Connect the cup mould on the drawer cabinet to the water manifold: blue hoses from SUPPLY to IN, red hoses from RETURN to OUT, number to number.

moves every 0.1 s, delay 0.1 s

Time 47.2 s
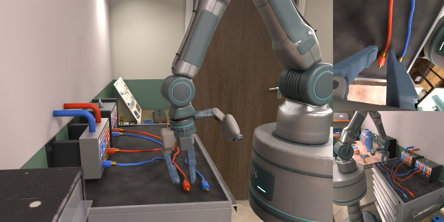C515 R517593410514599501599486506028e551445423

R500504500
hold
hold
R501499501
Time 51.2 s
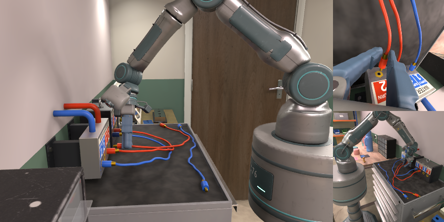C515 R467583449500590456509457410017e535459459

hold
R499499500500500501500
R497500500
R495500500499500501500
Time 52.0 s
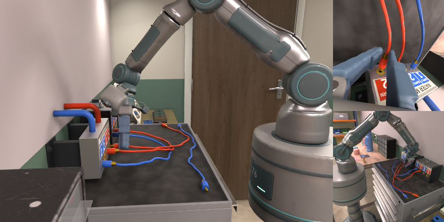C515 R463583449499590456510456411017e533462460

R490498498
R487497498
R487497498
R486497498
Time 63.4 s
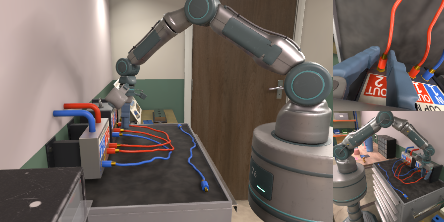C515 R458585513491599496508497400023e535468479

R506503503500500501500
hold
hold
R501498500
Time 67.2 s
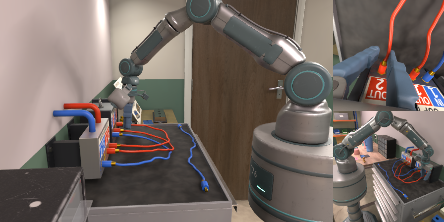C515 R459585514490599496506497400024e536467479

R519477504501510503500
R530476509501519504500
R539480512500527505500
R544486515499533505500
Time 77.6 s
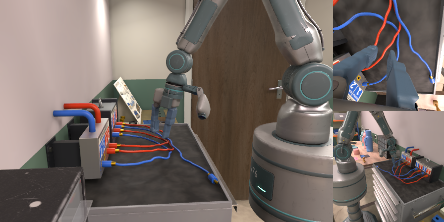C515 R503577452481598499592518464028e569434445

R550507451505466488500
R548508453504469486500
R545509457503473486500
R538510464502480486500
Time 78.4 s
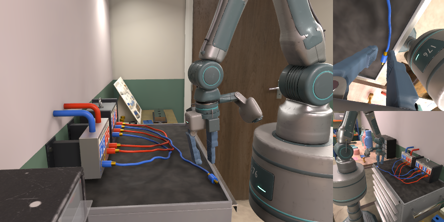C515 R533584422511599505596488527028e567435429

hold
R501499501
hold
hold
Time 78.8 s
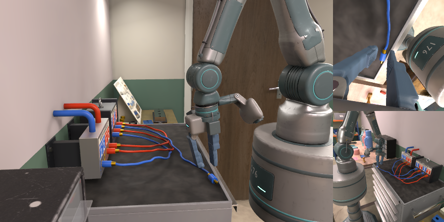C515 R534584421513599505595486526028e566435429

hold
hold
R500500501
hold
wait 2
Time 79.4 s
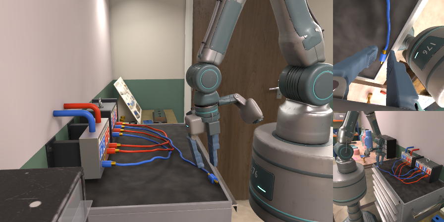C515 R534585421513599504596486526028e566436429

R503502500500499500500
R506505499
R507509499499499500500
R506511498
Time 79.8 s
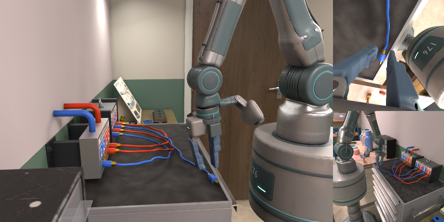C515 R535587421513599504595486527028e564436428

R503511499
R499509499
R492505498
R487501496
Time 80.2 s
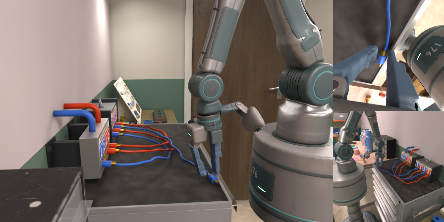C515 R534591420513599504595486527028e560439427

R486499496
R488499496
R493504498
R499509500
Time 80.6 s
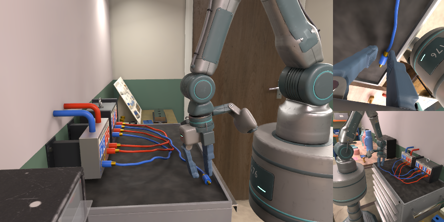C515 R529592419514599504595486527028e557441426

R502509501
R502505501
R501502500
hold
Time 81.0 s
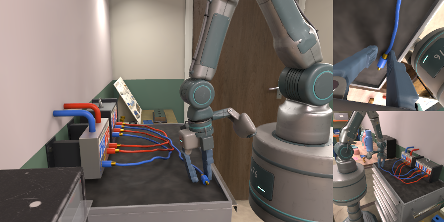C515 R529595419513599504595486527028e555442425

hold
hold
R501499501500500500485
hold
hold
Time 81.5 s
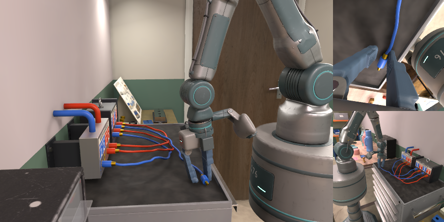C515 R529595419513599504595486527019e554443425

R501499500
R501499500500500500492
hold
R501497500
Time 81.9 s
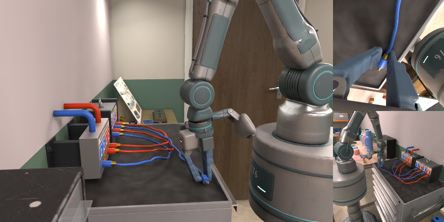C515 R529595419514599504595486527017e554443425

R500495500
R498490501500501500500
R495484502500504500500
R489479502500509500500
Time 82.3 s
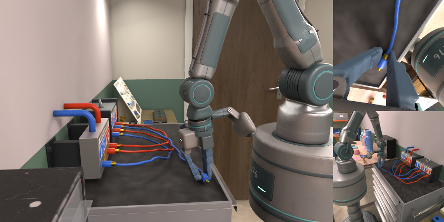C515 R528591419514599504596486525017e557441426

R480478503501516500500
R472480504501524500500
R467483505501531500500
R465486505501534500500
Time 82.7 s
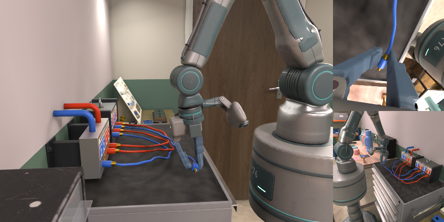C515 R519584420515599501599485500017e558439430

R463488505501535501500
R462491505501536501500
R462493505501536500500
R462495505501536500500
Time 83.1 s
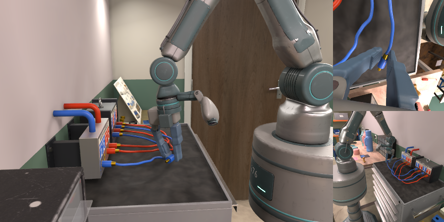C515 R504580422514599495586485451017e553442434

R462496505501536500500
R461498505501536500500
R461499505501536500500
R462501504501534500500
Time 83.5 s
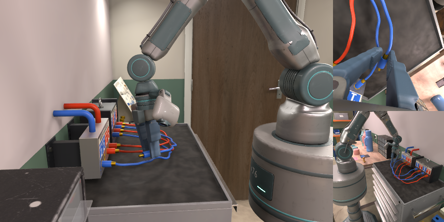C515 R485579425511599489545486412017e545448436

R464503504501531501500
R469505503500524501500
R475507502500516501500
R482506501500509501500
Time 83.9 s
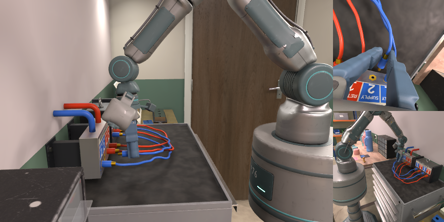C515 R472582426507599487511486402017e538454438

R490505500
R496502500500501500500
hold
R501499500
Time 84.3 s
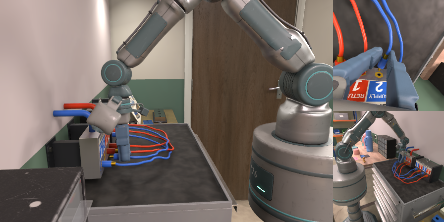C515 R469583426506599486508486401017e536456438

hold
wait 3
R502498499
hold
hold
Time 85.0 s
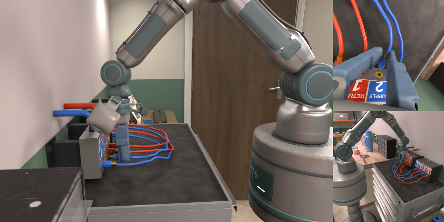C515 R469583426506599486508486401017e536456438

hold
R499499501500496501500
R497500501500492502500
R495500501500491502500
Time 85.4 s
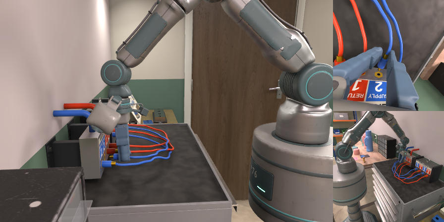C515 R468583426506599487512486402017e536456438

R493500501500493501500
R492499500500496501500
R491499500
R491498499
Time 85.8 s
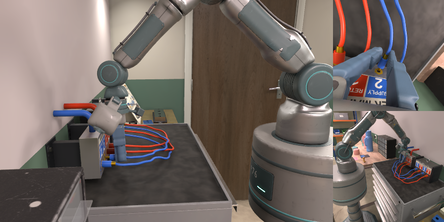C515 R465584427506599487520486403017e534458437

R490498499
R488498499
R488498499
R487498499
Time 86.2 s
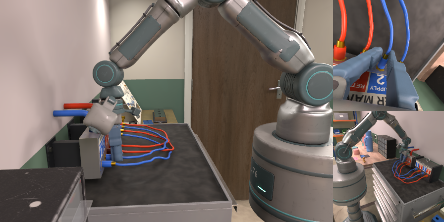C515 R463584427507599487520486403017e532460437

R486498498
hold
hold
R494498499
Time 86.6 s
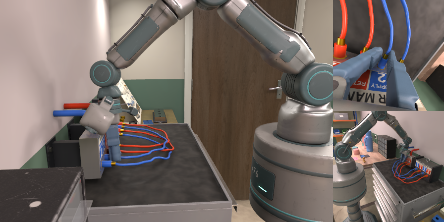C515 R462584426508599487519486403017e531462437

R497498499
R500499500
R502499500
hold
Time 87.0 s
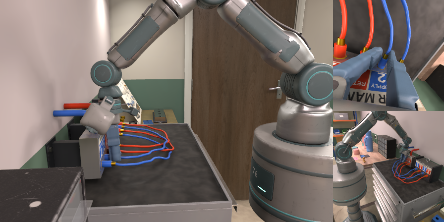C515 R462584426506599487519486403017e532460437

hold
R502499500500499500510
hold
hold
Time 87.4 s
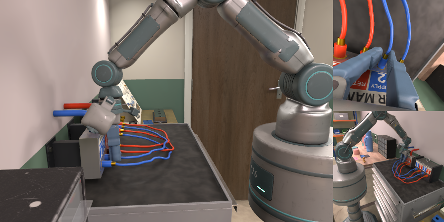C515 R462584427506599487520486403017e533460437

hold
R502498501500500501500
R503492502500500503500
R504483503499501507500
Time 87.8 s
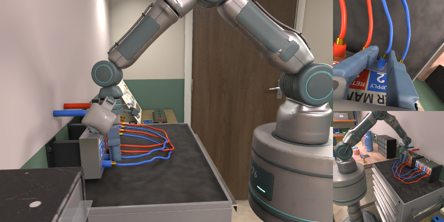C515 R462583426505599487521486403026e534458437

R504469507499502518500
R504458511499504528500
R507451517501506526500
R509450521502507517500
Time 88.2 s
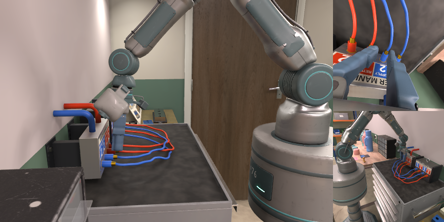C515 R465568431474596487519492402027e553442440

R508452523503507507500
R508454525503506502500
R508455525504506501500
R507457523504506503500
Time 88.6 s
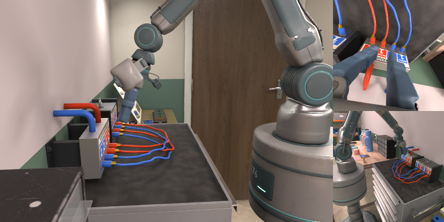C515 R468549441466594494510498401027e568434442

R505465515503504503500
R504477508501502502500
R501489503
hold
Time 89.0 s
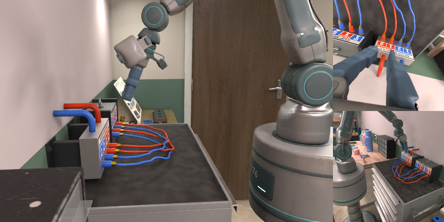C515 R469539445462593497507500400027e575431443

R501499500
hold
hold
hold
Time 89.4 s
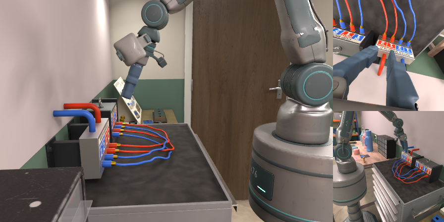C515 R469539445463593498507500400027e575431443

hold
hold
hold
hold
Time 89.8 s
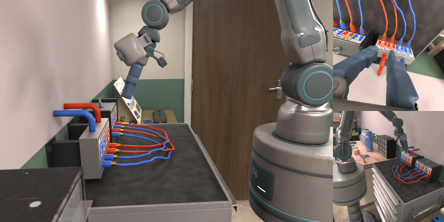C515 R469539445463593498507500400027e575431443

hold
hold
hold
hold
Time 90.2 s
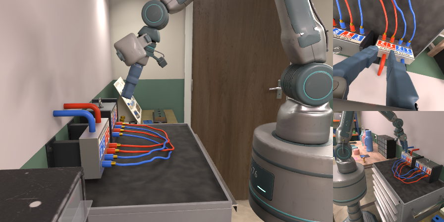C515 R469539445463593498507500400027e575431443

done
